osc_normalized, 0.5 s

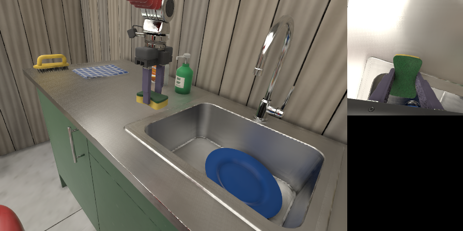R 593 167 983, -1 0 -100, 98 17 -1, 49. Camera 192 -282 1243, 67 57 -47, 69 -72 10

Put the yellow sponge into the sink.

[0.093, -0.605, -0.263, 0.000, 0.000, 0.000, 0.27]
